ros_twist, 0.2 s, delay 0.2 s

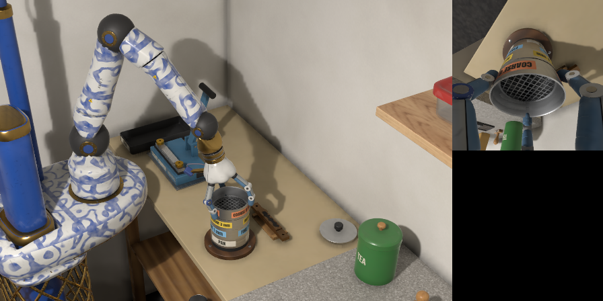R 297 -329 149, 16 -23 -96, 98 11 14, 105, tips 0 -61 147, 53 30 147, -51 29 146. Base. Camera -648 -1474 1333, 52 64 -56, 77 -64 -1

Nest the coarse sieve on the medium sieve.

twist: {linear: {x: 0.000, y: -0.001, z: 0.004}, angular: {x: 0.00, y: 0.00, z: 0.00}}
gripper: {position: 0.104}
thumb: {thumb_x: 0.000, thumb_y: -0.092, thumb_z: 0.003}
index: {index_x: 0.123, index_y: 0.068, index_z: 0.013}
middle: {middle_x: -0.121, middle_y: 0.063, middle_z: 0.013}
cmd_vel: {linear: {x: 0.000, y: 0.000}, angular: {z: 0.00}}
